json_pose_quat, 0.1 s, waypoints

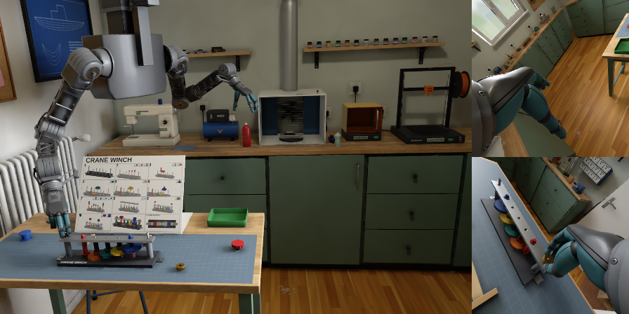R 270 -564 103, 0 0 -100, 88 -48 0, 19, tips 15 30 124, 24 64 125, 6 64 125, -10 43 56. L 303 439 354, 0 0 -100, -100 0 0, 96, tips 15 12 123, 21 -106 124, 4 -106 125, -13 -107 122. Base. Camera 1409 -1138 660, -57 77 -28, 81 58 -5
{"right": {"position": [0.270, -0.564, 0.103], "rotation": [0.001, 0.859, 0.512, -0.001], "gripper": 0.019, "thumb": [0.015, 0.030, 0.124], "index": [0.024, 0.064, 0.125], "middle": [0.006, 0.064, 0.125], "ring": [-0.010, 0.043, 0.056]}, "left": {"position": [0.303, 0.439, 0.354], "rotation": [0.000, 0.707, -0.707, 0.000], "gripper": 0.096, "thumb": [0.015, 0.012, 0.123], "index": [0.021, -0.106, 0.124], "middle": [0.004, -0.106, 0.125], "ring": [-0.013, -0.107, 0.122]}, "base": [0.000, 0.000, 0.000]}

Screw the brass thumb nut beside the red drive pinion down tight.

{"right": {"position": [0.269, -0.564, 0.104], "rotation": [0.002, 0.848, 0.530, -0.002], "gripper": 0.006, "thumb": [0.015, 0.032, 0.123], "middle": [0.006, 0.063, 0.125], "ring": [-0.010, 0.042, 0.056]}, "left": {"position": [0.303, 0.439, 0.353]}, "base": [0.001, 0.000, 0.000]}
